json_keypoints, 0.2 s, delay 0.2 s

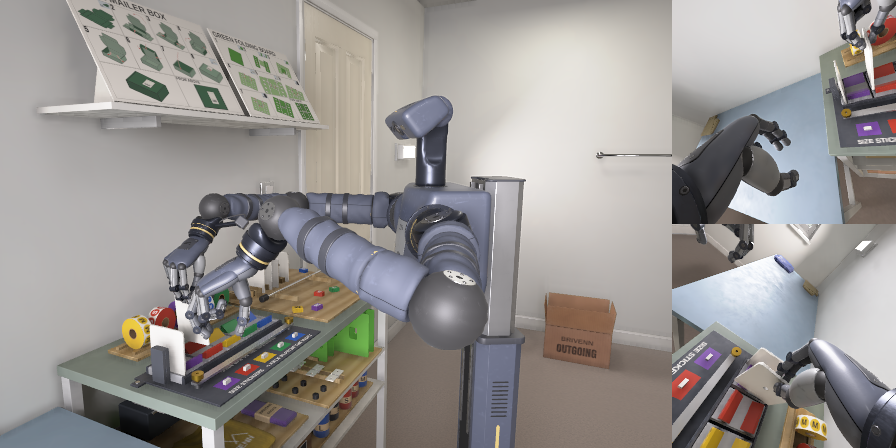R 613 79 167, 2 3 -100, 48 88 4, 0, tips 15 38 124, 24 54 125, 7 53 126, -10 43 56, -22 41 51. L 478 331 192, 0 0 -100, -100 0 0, 38, tips 15 -20 124, 24 -73 125, 6 -73 125, -10 -40 66, -22 -39 59. Base. Camera 300 1069 492, -2 -99 -16, -100 2 0
{"right": {"points": [610.4, 75.3, 286.4, 608.0, 70.4, 166.1, 617.7, 88.3, 166.9], "thumb": [15.4, 37.9, 124.1], "index": [23.8, 54.1, 124.8], "middle": [6.8, 52.6, 125.6], "ring": [-9.8, 42.7, 55.8], "little": [-21.8, 41.5, 51.3]}, "left": {"points": [477.5, 330.7, 312.1, 448.8, 331.0, 192.0, 507.0, 331.0, 192.2], "thumb": [15.2, -19.9, 124.2], "index": [23.7, -73.0, 125.3], "middle": [6.3, -73.3, 125.3], "ring": [-10.0, -40.2, 66.1], "little": [-21.8, -38.8, 59.3]}, "base": [0.0, 0.0, 0.000]}

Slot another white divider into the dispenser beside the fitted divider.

{"right": {"points": [610.7, 75.4, 279.3, 608.9, 71.2, 159.0, 618.4, 88.8, 159.9], "thumb": [15.4, 47.9, 121.1], "index": [22.9, 49.9, 123.5], "middle": [6.0, 45.9, 122.5], "ring": [-9.9, 43.0, 55.6], "little": [-21.0, 40.6, 51.9]}, "left": {"points": [477.3, 329.4, 312.9, 448.5, 329.8, 192.8, 507.0, 329.8, 193.0], "thumb": [14.9, -19.4, 124.2], "index": [24.1, -73.4, 125.8], "middle": [6.2, -72.9, 125.4], "ring": [-10.0, -40.2, 66.2], "little": [-21.1, -39.3, 58.5]}, "base": [0.0, 0.0, -0.001]}
